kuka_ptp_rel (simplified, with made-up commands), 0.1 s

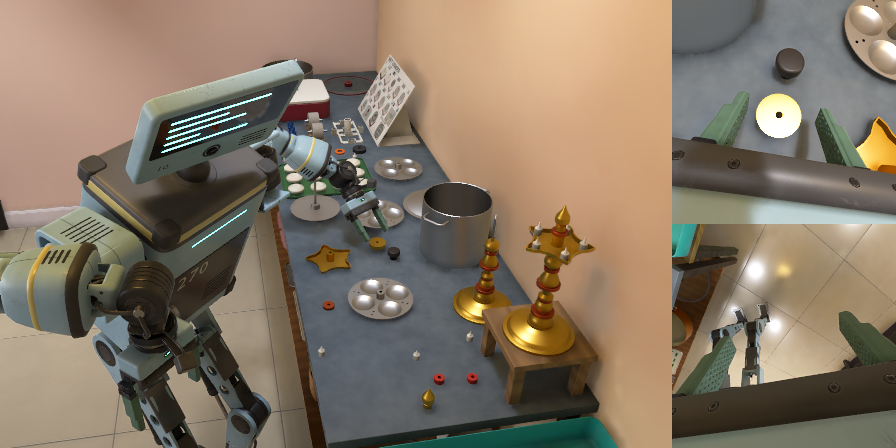R joints 16 122 21 118 124 -85 35, 373 -374 383, 0 0 -100, 0 -100 0, 110. L joints 122 135 -129 92 -39 42 -94, 168 648 56, 70 -18 -69, -26 -97 -1, 71. Torso joints 435. Base. Camera 994 -837 1169, -46 71 -54, 84 55 0

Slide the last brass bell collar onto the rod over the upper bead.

R: PTP_REL {A1 0.09, A2 -0.07, A3 -0.05, A4 0.04, A5 -0.03, A6 -0.04, A7 0.00}
L: PTP_REL {A1 1.34, A2 -0.33, A3 -1.51, A4 -0.87, A5 0.01, A6 -0.35, A7 -0.66}
